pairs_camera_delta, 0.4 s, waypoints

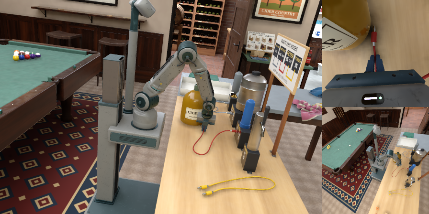R 273 141 1756, -4 73 68, 97 18 -14, 5. Base. Camera 797, 11 -91 -39

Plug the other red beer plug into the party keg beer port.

position x=+9 y=-2 z=-2 rotation rx=-0.3 ry=+2.7 rz=+1.2 grip=-5 | base forward=+0 left=+0 turn_left=+0.0
